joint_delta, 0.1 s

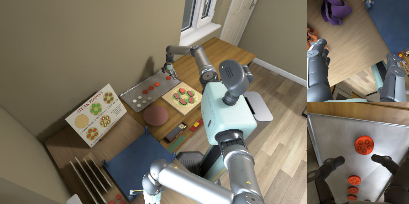R joints 63 93 -92 58 -62 16 -83, 271 -800 57, 4 -3 -100, -80 60 -5, 56, tips 0 -37 134, 23 102 129, 0 36 136, -23 103 129. L joints -24 130 24 117 -66 29 -129, 450 367 296, 0 0 -100, 0 -100 0, 126, tips 0 76 145, 23 -74 147, 0 -74 147, -23 -74 147. Torso joints 803. Base. Camera 457 542 1216, -2 -64 -77, -100 3 1

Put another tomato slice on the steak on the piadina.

R524494543532438454517499t500500500i500500500m500500500r500499500 L498501500498501501500500 B500500500
